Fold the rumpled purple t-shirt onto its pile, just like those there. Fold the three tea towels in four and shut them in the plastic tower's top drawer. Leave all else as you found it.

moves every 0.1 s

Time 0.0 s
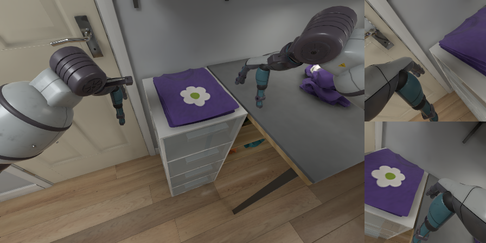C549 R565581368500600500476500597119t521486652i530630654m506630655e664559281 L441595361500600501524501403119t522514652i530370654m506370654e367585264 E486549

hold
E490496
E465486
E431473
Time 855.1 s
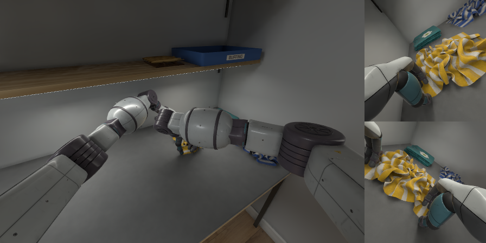C531 R507626398501600501585499553030t522529653i530580655m506579654e581558325 L480625452501600501422501438029t521468653i530418654m506419654e426576331 E506532

R502504501t500506500i500494500m500495500 L503502503t500495500i500504500m500505500
R503504502t500506500i500494500m500495500 L503503503t500495500i500504500m500505500
R503504502t500506500i500493500m500495500 L503503503t500495500i500504500m500505500
R502504502t500506500i500493500m500495500 L502503503t500494499i500504500m500505500
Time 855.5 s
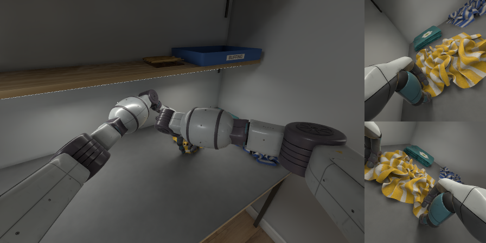C531 R509626399501600501585498553018t522536653i530575655m506573655e582558325 L481625453500600500422501438020t521465654i530423654m506425654e428575332 E506532

R502504502t500506500i500493499m500495500 L503503503t500493499i500504500m500505500
R502504501t500505500i500492499m500495500 L503503503i500504500m500505500
R502504501t500506500i500498499m500495500 L503502503t500495500i500504500m500505500
R502504502t500506500m500495500 L502502502t500496500i500504500m500505500
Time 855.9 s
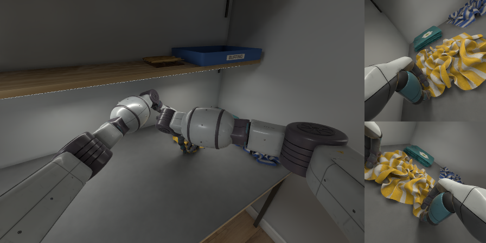C531 R509626399501600501585499553007t522540654i530568654m506567655e583558325 L482625454501600501421501438009t521459653i530429654m505431655e429574332 E506532

R503504502t500507500m500495500 L502503502t500496500i500504500m500505500
R504505502t500509499m500495500 L502503503t500495500i500504500m500505500
Rt500509499m500496500 Lt500494500i500505500m500506500
Rt500509499 Lt500494500i500505500
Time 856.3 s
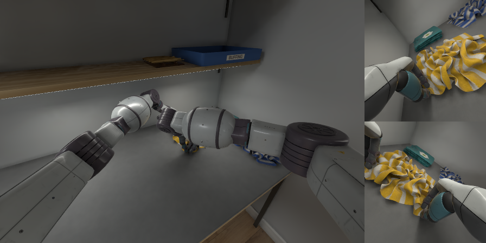C531 R510626400501600501585499553000t522546654i530570654m506562655e583558325 L482625454501600501422501438000t521455654i530434655m505437655e431573333 E506532

Rt500508499 Lt500493500i500505500
Rt500509499 Lt500492499i500506499
Rt501517494i499492497m500495497 Lt500495498i500503499
Rt502529487i499483493m501490494 Lt501481494i499512496m501507497
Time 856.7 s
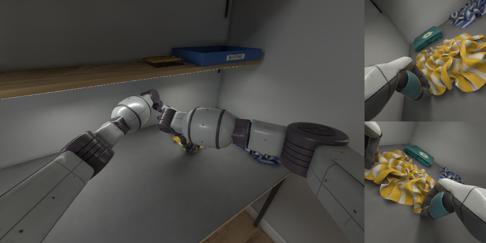C531 R510626400501600501585499553000t522555653i530568654m506560654e583558324 L482625454501600501422501438000t521455654i530435655m505438655e431573333 E506532

R501504501t504537480i499476489m501487492 Lt503467487i499521491m501511494
Rt505534482m501489494 Lt505457480i498527487m502514492
hold
Rm497491495
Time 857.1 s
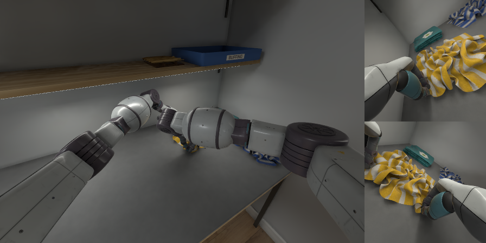C531 R510626400501600501585499553000t524556652i530568654m510557653e583558324 L482625454501600501422501438000t520452654i531438655m504441654e431573333 E506532

hold
hold
R500499501 L499499500
R499494500 L499495500
R499491499e501492501 L498491500
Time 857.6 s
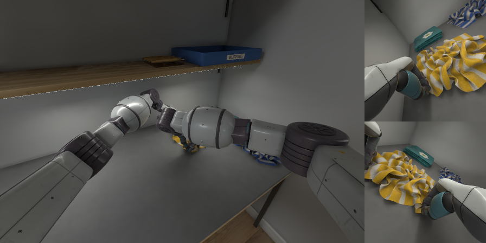C531 R510625399501600501585499553000t524556652i530568654m509557653e583558324 L482624454500600501422501438000t519449653i530444652m504441654e430573332 E506532

R499489498 L498489499
R498488496500498500500 L496487497
R496487494500496499500 L494487495i498519490
R496487493501496499500 L493487494
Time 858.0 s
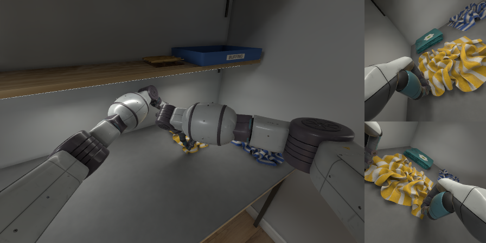C531 R509620398502600501583498555000t524556652i530568654m509557653e584554324 L480618453501600501422501438000t519449653i530443653m503440654e426573332 E506532

R496488493501497499500 L493489495
R498493496500498499500 L496493497
Rt503533483m497496496 L499498499
R499501500
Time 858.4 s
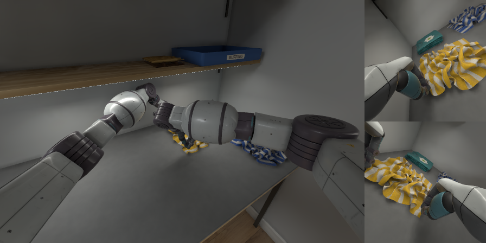C531 R508617396503600502581496558000t523556652i530568654m508557652e585553325 L479615452501600501422501438000t518449653i530442653m503440654e423573331 E506532

Rt502525487i499482492m498498497
Rt501516492i500488495m499501500
Rt501510495i500492497m499503501
Rt500505497i499494498m499504502
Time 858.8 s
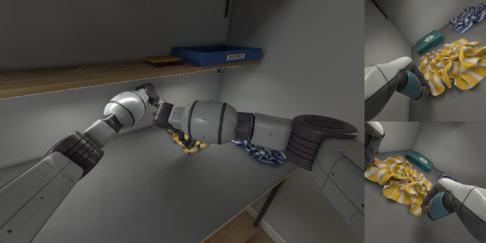C531 R508617396503600502581497558000t522557651i531569654m505558651e585553324 L479615452501600501422501438000t518449653i530442653m503440654e423573331 E506532

R501501501t499498499i500500499m499508503
R502503502500501501500t498481501i501513501m497521504
R502504502500502501500t499471501i501520501m499530503
R502504502499503501500t499469501i500523501m500519500
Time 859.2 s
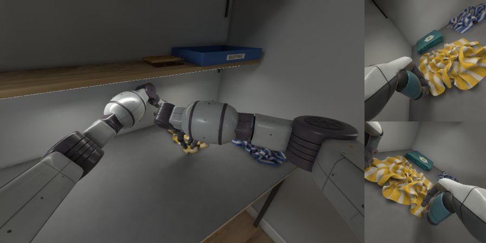C531 R508618397502600502582497557019t521540652i532580655m503578655e585554324 L479615451501600501422501438000t518449653i530442653m503440654e423573331 E506532

R501503502t500481501m502515500
R502504502500502500500i499506500
R502504501500502500500t501498501m501505500
R501505501t501501500i499499500
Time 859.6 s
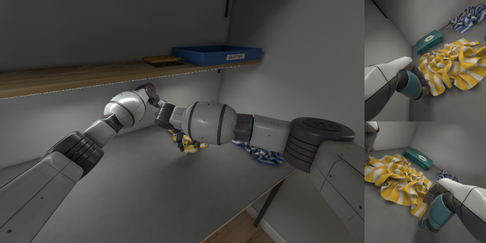C531 R509619397502600501584498554052t521522653i531594655m505593655e584555324 L479615451501600501422501438000t518449653i530442653m503440654e423573331 E506532

R500505501
R500506501
R501505501m500499500
R501505502t500501501i500499500m501499500e500499500
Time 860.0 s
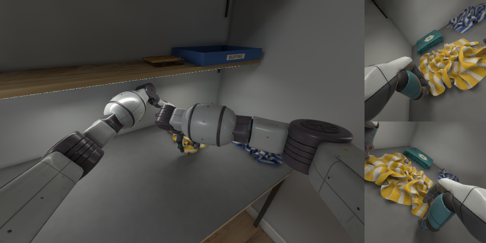C531 R509621398502600501584498554050t521523653i530593655m505593655e584556324 L479615451501600501422501438000t518449653i530442653m503440654e423573331 E506532

R501505502
R500504501
R500504500
R500504501
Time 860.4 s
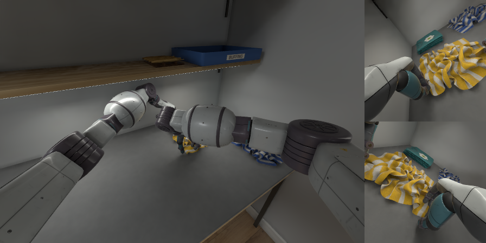C531 R509623398502600501584498554048t521524654i530592655m506592655e583556324 L479615451501600501422501438000t518449653i530442653m503440654e423573331 E506532

R500505501
R500504501
R499504501
R499504501
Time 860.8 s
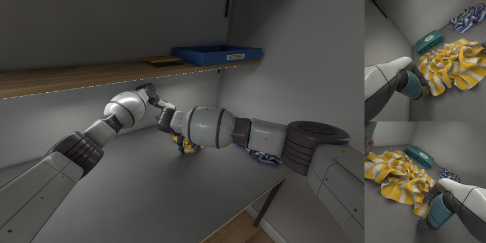C531 R509625399502600501584498554048t521524654i530592655m506592655e583557324 L479615451501600501422501438000t518449653i530442653m503440654e423573331 E506532

R499504501
R499504502
hold
Rt502500500
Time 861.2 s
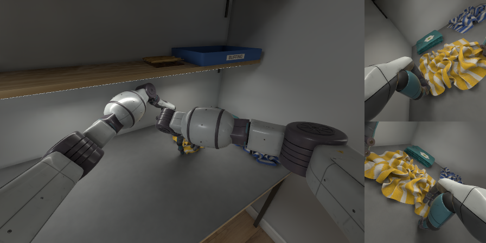C531 R509626400501600500584499554048t520524654i530592655m506592655e582558325 L479615452501600501422501438000t518449653i530442653m503440654e423573331 E506532

Rt502500499
Rt503500499
Rt502502500i500498500m500498500
R501504501t501504501i500494500m500495500
R502504502
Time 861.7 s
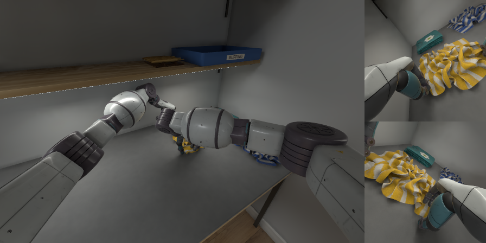C531 R509626400501600501584499554046t521524653i530590655m506590655e582558325 L479615452501600501422501438000t518449653i530442653m503440654e423573331 E506532

R503504502t501505500i500494500m500495500
R503504502t501507500i500494500m500495500
R504504502i500494500m500495500
R504504502t501507500i500494500m500495500
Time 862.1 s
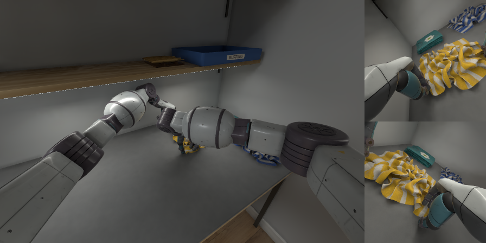C531 R510626400501600500584499554037t521526654i530582655m506584655e583558324 L479615452501600501422501438000t518449653i530442653m503440654e423573331 E506532

R504505503t501508499i500494500m500495500
R504505503t501509499i500494500m500495500
R505505502t501509499i500493500m500495500
R504505502i500493500m500495500
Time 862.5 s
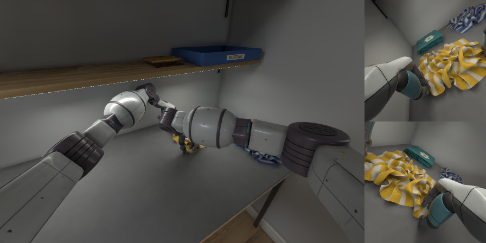C531 R511626401501600500584499554024t521531654i530575655m506578655e584558324 L479615452501600501422501438000t518449653i530442653m503440654e423573331 E506532

R504505502t500506500i500493500m500495500
R503505502t500506500i500493499m500495500
R503505502t500506500i500492499m500495500
R504505502t500508499i500493499m500495499
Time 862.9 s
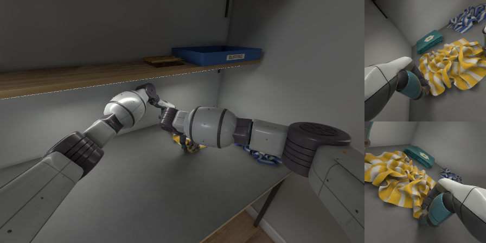C531 R512626402501600501584499554014t521534654i530566655m506571655e584558324 L479615452501600501422501438000t518449653i530442653m503440654e423573331 E506532

R505505502t500509499i500495499m500494499
R505505502t500509499m500495500 L501501501
R504505502t500508500i500498500m500496501
R504505503t500508499m500496500
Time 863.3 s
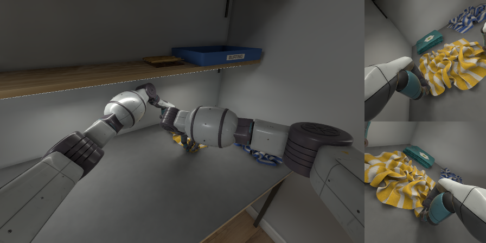C531 R513626402501600501584499554003t521540654i530562654m506565655e585558324 L479615452501600501422501438000t518449653i530442653m503440654e423573331 E506532

Rt500509499m500495500e500498500
Rt501510499
Rt501510499
Rt501511498i499496499m500497499
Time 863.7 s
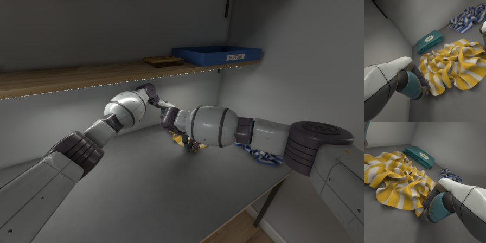C531 R513626403501600501584499554000t520542655i530562655m506562655e585557324 L479615452501600501422501438000t518449653i530442653m503440654e423573332 E506532

Rt503525492i498487495m500493496
Rt505539484i498478490m501488493
Rt506545479i498473487m502486492
hold
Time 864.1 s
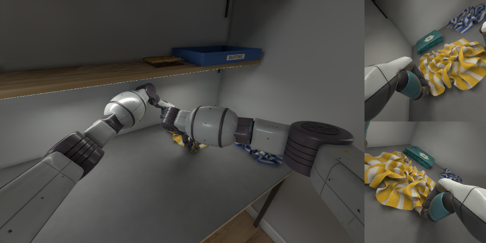C531 R513626403501600501584499554000t520548654i530557653m504559654e585557324 L479615452501600501422501438000t518449653i530442653m503440654e423573331 E506532

Rt507540481i498479489
R502505500m503489494
R502504500
R501500499t507539481
R501496499
R500492499
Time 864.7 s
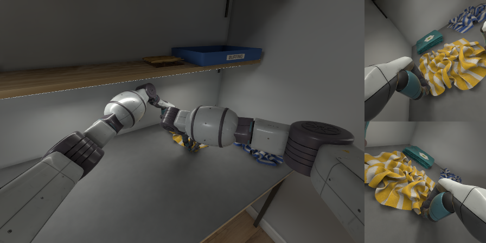C531 R513625402501600501584499554000t520549653i530557653m504559654e585557324 L479616451501600501422501438000t518449653i530442653m503440654e423573331 E506532

R499489498
R497489496500499500500
R497490495500498500500
R498491495500498499500
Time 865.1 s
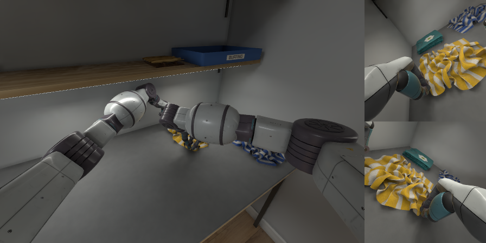C531 R513621401501600501583498555000t520549653i530558653m504559654e586555324 L479615452501600501422501438000t518449653i530442653m503440654e423573331 E506532

R498491495500498499500
R498491495500498499500e503492500
R498492495500498500500e503492500
R498495497500498500500
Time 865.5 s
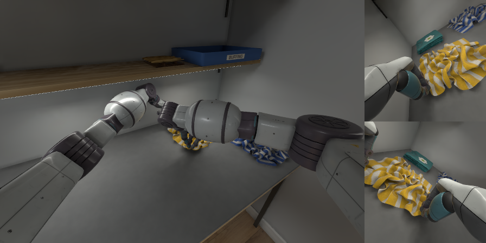C531 R512617399503600502582497558000t520549653i531558653m504559654e587552324 L479616452501600501422501438000t518449653i530442653m503440654e423573331 E506532

hold
R500501500500500500500
hold
hold
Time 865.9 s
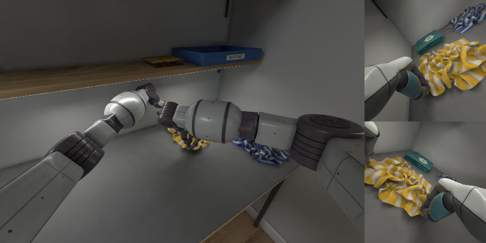C531 R512617398502600502581497558000t520549653i531558653m504559654e587552324 L479616452501600501422501438000t518449653i530442653m503440654e423573331 E506532

hold
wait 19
R500499499 L499500498
R502498493501497499500 L492498489501498499500
R503497487501494499500 L485497480501497499500e461515485
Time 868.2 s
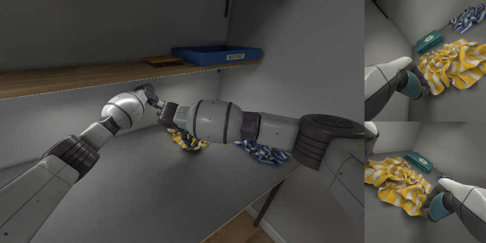C531 R512616396503600502580496560000t520550653i531558653m504559654e588552323 L477615448501600501423502437000t518449653i530442653m503440654e420575329 E506532

R503496483501493499500 L480496474501496499500
R502495483501492499500 L482495473501497498500
R504496484500492499500 L482496474501497498500
R504497484500493499500e514494495 L482497475500497498500
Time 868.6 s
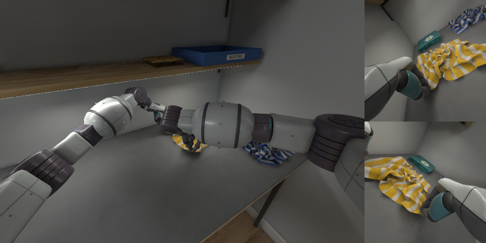C531 R514614390504600504572494569000t520550653i531558653m504559654e595550321 L469613438503600504426505433000t518449653i530442653m503440654e402581321 E506532

R504497484500493499500e516494494 L481497475500496498500
R503496483500492499500e516493494 L481496474501496498500
R504496483501492499500 L481496474501497498500
R504495484501493499500 L483496474500497498500
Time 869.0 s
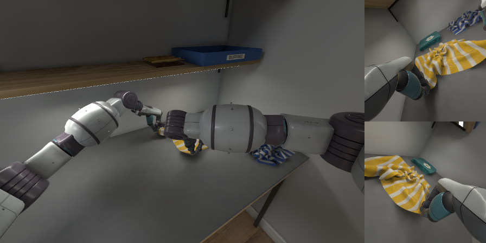C531 R515613383505600507564491577000t520550653i531558653m504559654e602548319 L462612427505600506430508429000t518449653i530442653m503440654e388585312 E506532

R507498485500493499500 L486498472500495499500
R510499486500491500500 L488499471501494499500
R512499486501491500500 L489498470501494499500
R511498485501491500500 L490498469500494499500
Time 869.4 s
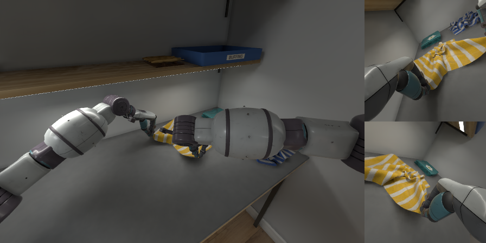C531 R519612377505599509553490584000t520550653i531558653m504559654e610547315 L457611414506599508436510424000t518449653i530442653m503440654e376587301 E506532

R511498485501491499500e521493488 L491499469500493499500e474499476
R511498486501491499500e521492488 L490499470501493499500
R511498486501491500500 L490499470501493499500
R512499486501491500500 L491499470500494499500
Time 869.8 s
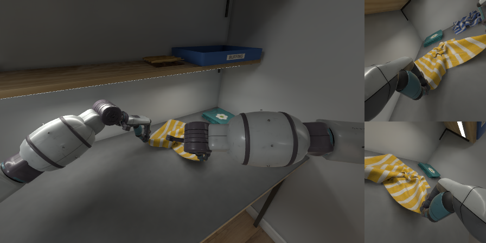C531 R524611371505599511541488590000t520550653i531558653m504559654e620544310 L453610401506599511445512417000t518449653i530442653m503440654e365587290 E506532

R512499486501492500500 L491499470500494499500
R512499486501492499500 L490499469501493499500
R511499486501491499500 L490499469501493499500
R511498486501491500500e523493482 L491498470501494499500
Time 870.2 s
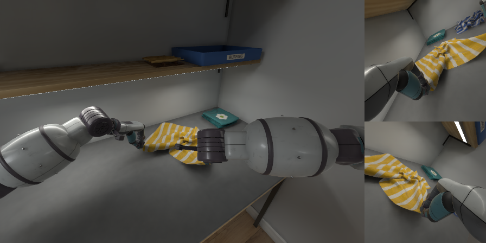C531 R529610365504599514529485594000t520549653i531558653m504559654e629544303 L449610388507599513453515413000t518449653i530442653m503440654e356586279 E506532

R515498485501490500500 L494498471501494499500
R519498485501490500500 L498498471501494500500
R521499485501490500500 L502499471500494500500
R522499485501489500500 L502498471501494500500
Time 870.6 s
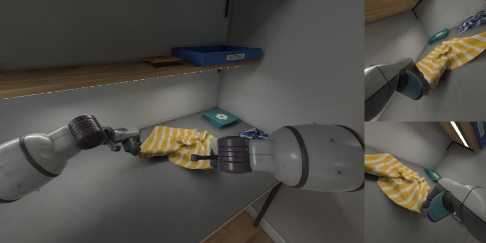C531 R537610359503599517515483597000t520549653i531558653m504559654e640542293 L449609376506599516462517409000t518449653i530442653m503439654e350583270 E506532

R522498485502489500500e530495465 L501498471501494499500e488491484
R521498485502489501500e529496463 L500498471501494499500
R520498485502489501500e527498462 L500497472501494500500
R520499486501490500500e524498464 L501498474501494500500
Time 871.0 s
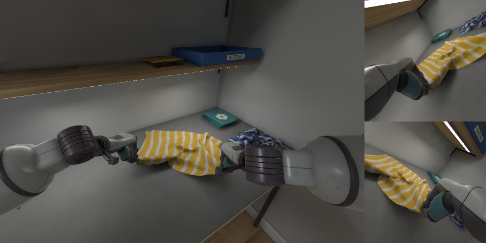C531 R546609353500598520499480598000t520549653i531558653m504559654e653541278 L449608364506598519470520407000t518449653i530442653m503439654e345580263 E506532

R513499492500494500500e515498477 L501499483
Re505499492
R499500501
R499501501500500500500
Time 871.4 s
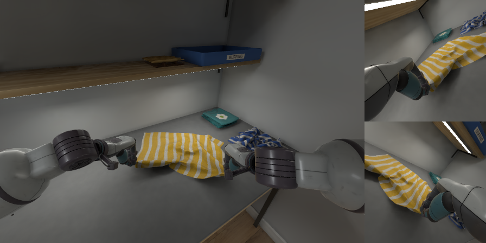C531 R548609351499598520495480598000t520549653i531558653m504559654e656540272 L449608361506598519472520406000t518449653i530442653m503439654e344579261 E506532

hold
R500499499
hold
hold
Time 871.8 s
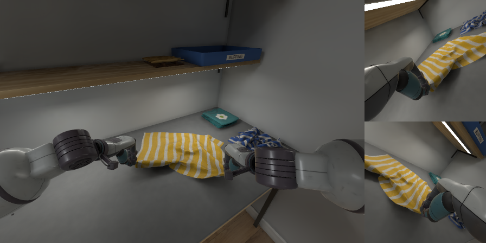C531 R548609351499598520495480598000t520549653i531558653m504559654e656540272 L449608361506598519472520406000t518449653i530442653m503439654e344579261 E506532

R500501501
L500501501
hold
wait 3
B497500504
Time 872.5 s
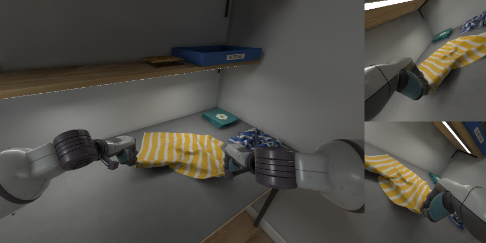C531 R548609351499598520495480598000t520549653i531558653m504559654e656540272 L449608361506598519472520406000t518449653i530442653m503439654e344579261 E506532

B489498515
B479496528
B469493541
L499497496 B460491553
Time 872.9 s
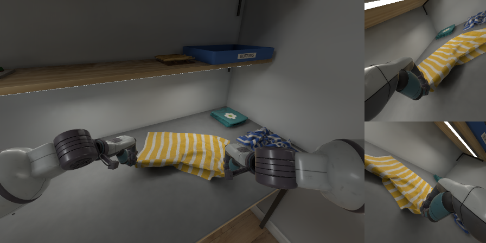C532 R548609351499598519495481598000t520549653i531558653m504559654e656540271 L449608361506598519472519406000t518449653i530442653m503439654e344579260 E506532

R500498498 B453489562
B448488569
B444487574
B443486577
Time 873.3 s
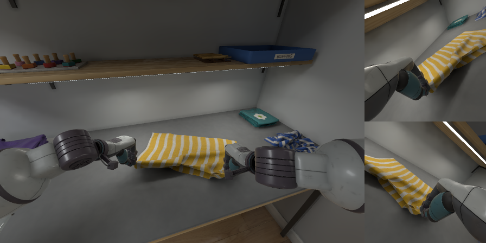C531 R548609351499598520495480598000t520549653i531558653m504559654e657540271 L449608361506598519472520406000t518449653i529443653m503439654e344579261 E506532

B443486577
B445486575
B448487570
B454489562
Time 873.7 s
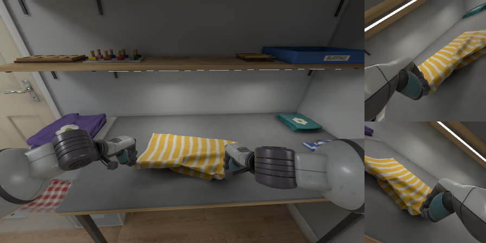C531 R548609352499598520495480598000t520550653i531558653m504559654e657540272 L449608361506598519472520406000t517449653i529443653m503439654e344579261 E506532

B461491553
B469494542
B478496529
B488498515
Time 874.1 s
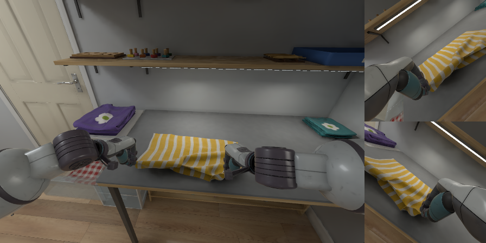C531 R548609352499598520495480598000t520550653i531558653m504559654e656540273 L449608361506598519472520406000t517449653i529443653m503439654e344579262 E506532

hold
hold
hold
hold
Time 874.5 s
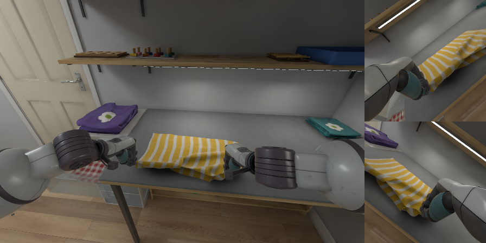C531 R548609351499598520495480598000t520550653i531558653m504559654e656540271 L449608361506598519472520406000t517449653i529443653m503439654e344579261 E506532

hold
hold
hold
hold
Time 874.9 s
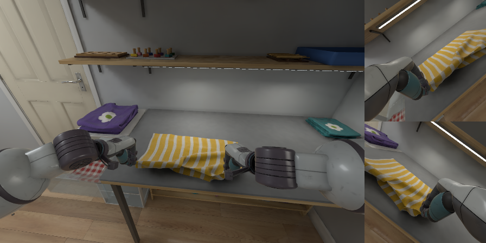C531 R548609351499598520495480598000t520550653i531558653m504559654e656540272 L449608361506598519472520406000t517449653i529443653m503439654e344579261 E506532

hold
R500499500 L500499500
R500494500e501514496 L500494500e502502499
R500487500e502522492 L500487500e504500498
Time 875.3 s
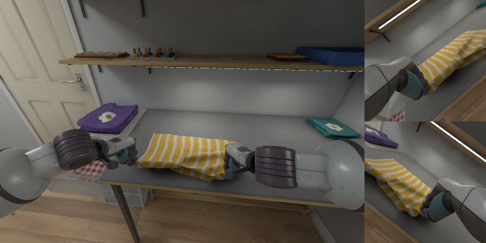C531 R548608352499598520495480598000t519550653i531558653m504559654e657543271 L449607361506598519472520406000t517449653i529443653m503439654e344580261 E506532

R501482500e501519490 L500481500e505495497
R500476500501500500500e499512490 L500475501501500500500e505491498
R500471500e498509491 L500471500e505489499
R500474500e497503493 L500474500e505488500
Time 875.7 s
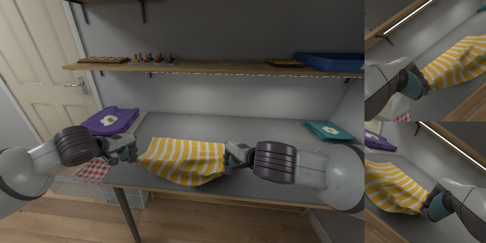C531 R548606354499598520495480598000t519550653i531558653m504559654e657557270 L449606363506598520472521406000t517449653i529443653m503439654e346585263 E506532

R500478501e497498494 L500477501e504486499
R500479501501500500500e497495494 L500479500e504485498
R500478500e497493494 L500478500e504484498
R500478500e496493494 L500477500e504483498
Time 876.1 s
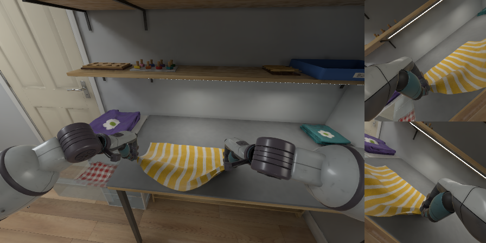C531 R548606357499598521495479598000t519550653i531558653m504559654e656565270 L450606366506598520472521406000t517449653i529443653m503439654e348589265 E506532

R499476500e495493494 L500476500501500500500e504482497
R499477500e495492493 L500477500e504482496
R500478500e495492492 L500478500e505482497
R500480500e494493491 L500479500e505483497
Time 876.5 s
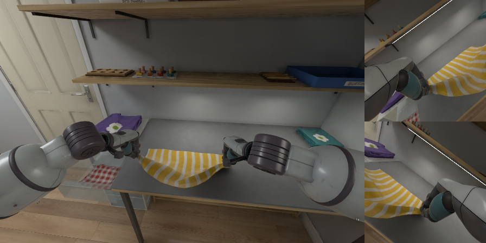C531 R549608362499598521495479598000t519550653i531558653m504559654e654573272 L450607371506598521472522407000t517449653i529443653m503439654e351592268 E506532

R500480500e493495491 L500481499e505484496
R500483499e492499490 L500484499e506486495
R500490499e491502488 L500490499499500500500e507488494
R500498499e490508488 L500497499e507494493
